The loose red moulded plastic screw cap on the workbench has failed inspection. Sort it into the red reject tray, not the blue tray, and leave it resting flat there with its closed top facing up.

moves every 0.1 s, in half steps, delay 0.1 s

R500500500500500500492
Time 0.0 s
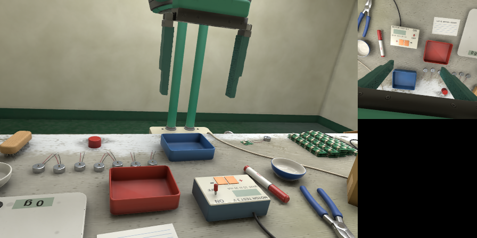C519 R512526373500600500404500473128e485472464

R489502506
R476508515500500500491
R452516528497500499500
R433522539497500499492
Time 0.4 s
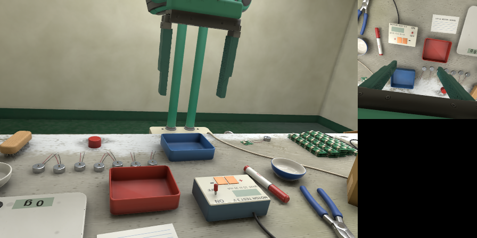C519 R508528375500600500404500473111e484473466

R419528548497500499500
R417532548497500499492e448522563
R414534550e451520566
R414534552498500501492e457524564
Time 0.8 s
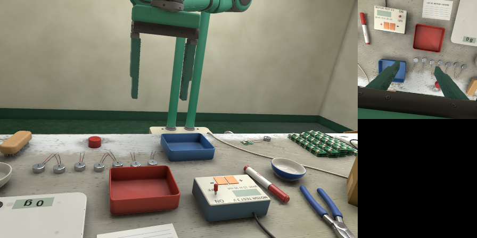C519 R490534386501600497404500473095e472479479

R416538549497500499500e462526567
R417542548497500499492e468526565
R419546548498500501500e471526561
R421550547498500501492
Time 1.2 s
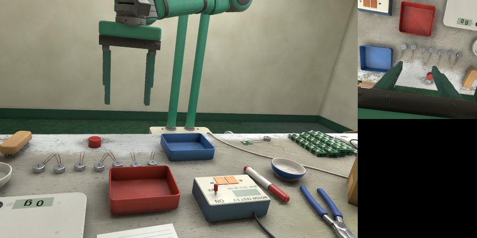C519 R472543397502600495404500473079e464484494

R422554545497500499500
R428560543497500499500
R441562536498500501500
R454560527498500501500e497524533
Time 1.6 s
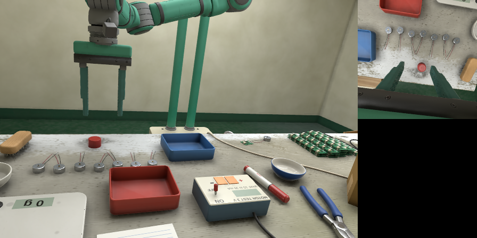C519 R455556406502600493404501473071e460491506

R468550518498500501500
R481536511498500501500
R493520505
R498506501
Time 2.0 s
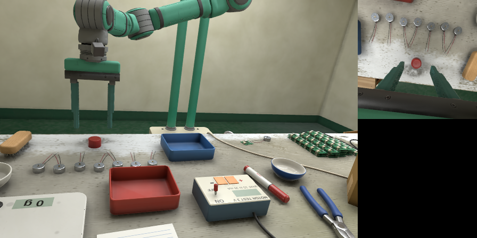C519 R449566410503600492404500473071e459496511

hold
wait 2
R500502500
R504512499
R507526495
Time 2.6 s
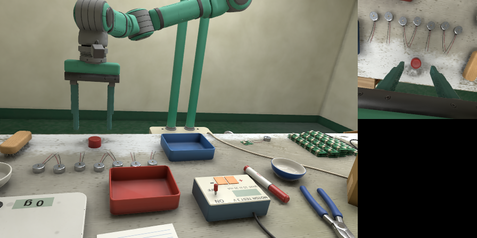C519 R449567410502600492404500473071e460497512

R507538495
R504544499
R500536500
R500524500
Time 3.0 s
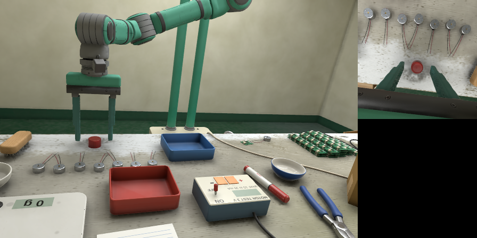C519 R450575409502600492404500473071e462501511

R500512500
R500504500
hold
R501500502500502500460
R501500502500502500460
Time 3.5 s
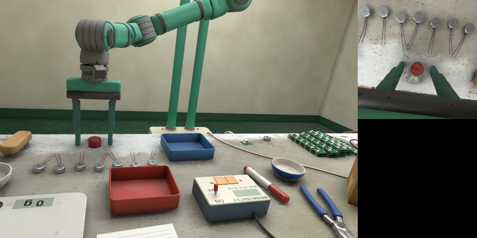C519 R450578409502600492404500473071e463502511

R500500500500500500460
R499498498500500500490
hold
R500500500
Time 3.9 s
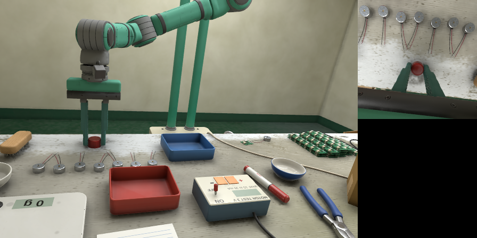C519 R450577409502600492404500473034e463502511

hold
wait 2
R502480499e492486503
R506458494e489476498
R518438479e492470484
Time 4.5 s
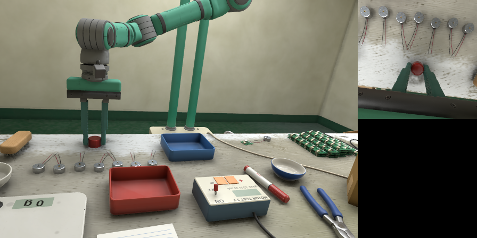C519 R450576409502600492404500474034e462501511

R533428461e498464465
R544436444e508464446
R556450429e520470431
R563468420e530476423
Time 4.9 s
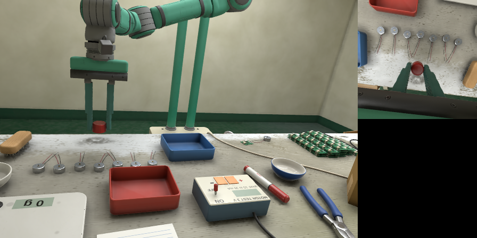C519 R457562401502600492404500474034e462494503

R566480417e538478421
R568492416e546484422
R568500416e553486422
R566510417e559488422
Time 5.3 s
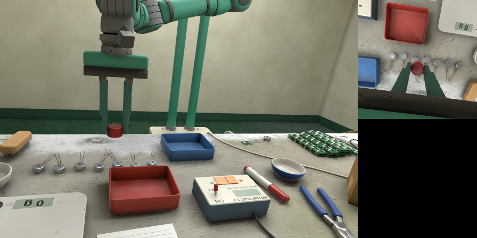C519 R471557383503600492404500473034e471489485

R563516420e567490425
R556522429e564494435
R544524444
R529522462
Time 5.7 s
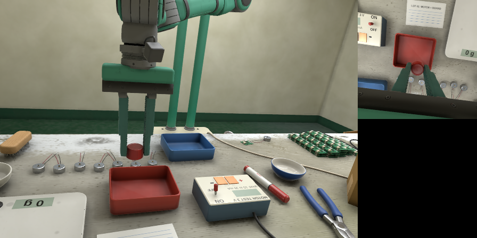C519 R485560366503600493404501473034e486486468

R517518477
R507510489
hold
R500500500
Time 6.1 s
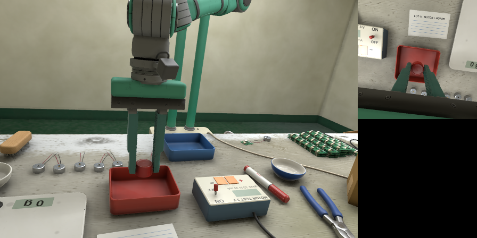C519 R490564360502600492404500473034e493486462

hold
R500502500
R500514500
R500528500
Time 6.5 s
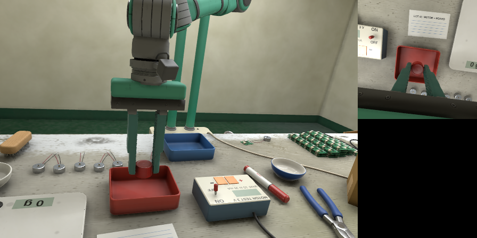C519 R490565360502600492404500473034e493486462

R502536499
R500538500
R500534500
R500526500
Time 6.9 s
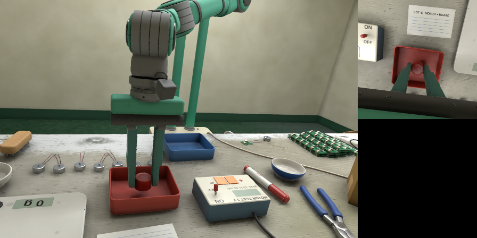C519 R490573360502600492404500473034e496489462

R500518500
R500514500
R500508500
hold
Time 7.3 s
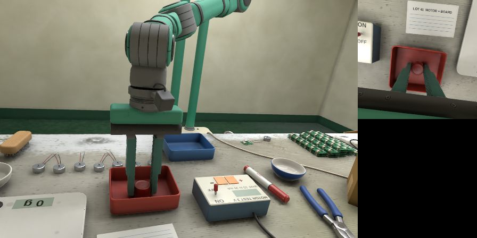C519 R490577360502600492404500474034e498491461

hold
R500502500500498500522
hold
hold
hold
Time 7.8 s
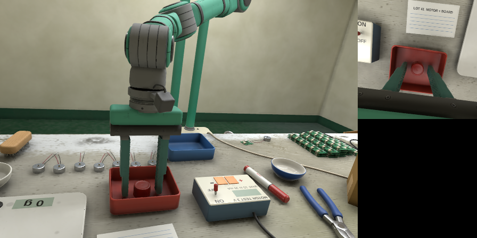C519 R490577360503600492404500473056e498491461

R500490500
R500476500
R501456502
R501436504e468474511
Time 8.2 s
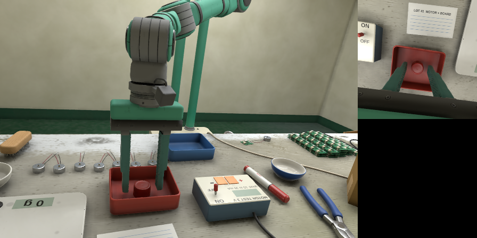C519 R490573360502600492404500473056e497491462

R503422508500502500514e463468515
R505416513e464470517
R506424517e466474518
R507438519
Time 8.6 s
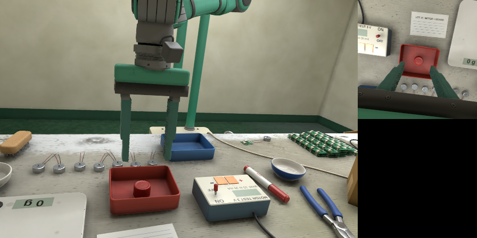C519 R490556362502600491404499473070e489485465

R506456517
R505468513
R503482509
hold
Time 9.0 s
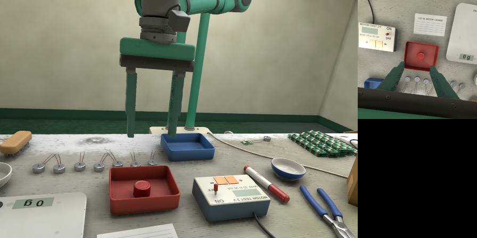C519 R492547366502600492404500473070e484482468

hold
hold
hold
hold
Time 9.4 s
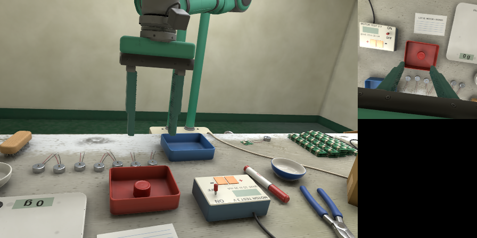C519 R492547366502600492404500473070e484481468

hold
hold
hold
hold
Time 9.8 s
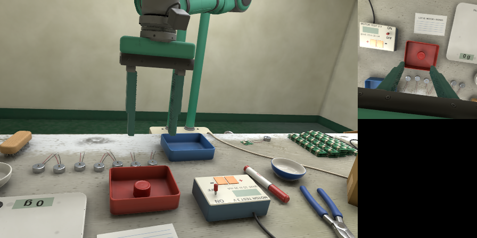C519 R492547366502600492404500473070e484481468

done
